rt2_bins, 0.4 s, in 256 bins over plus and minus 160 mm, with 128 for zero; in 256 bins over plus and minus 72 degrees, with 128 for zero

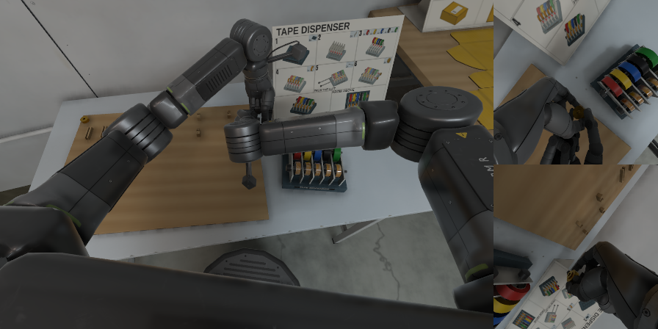R 484 8 139, 66 -61 -44, 40 78 -47, 10, tips 15 28 124, 15 63 125, 6 44 66, -10 40 58, -21 40 53. L 493 5 141, -64 -12 -76, -77 15 62, 14, tips 15 -25 124, 15 -63 126, 6 -45 62, -10 -43 56, -22 -42 51. Base. Head 7 58. Camera 79 9 621, 50 7 -87, 12 -99 0

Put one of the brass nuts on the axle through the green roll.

0 128 128 128 128 128 128 255 128 128 128 128 128 128 128 128 127 129 128 127 128 128 127 129 128 129 128 128 128 198 128 133 128 127 122 128 128 128 130 128 129 129 128 128 128 128 128 128 128 128
